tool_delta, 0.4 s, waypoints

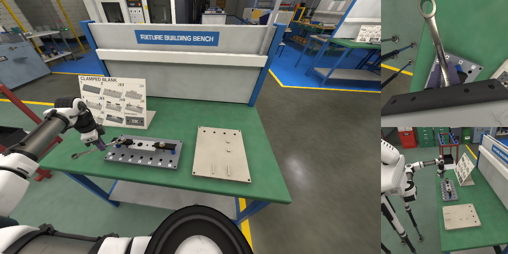R -412 479 364, 0 100 0, -46 0 89, 18. Base. Head 8 44. Camera 556, 0 70 72, 100 0 0

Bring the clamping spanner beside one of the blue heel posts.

R488503499500500500482 B500500500
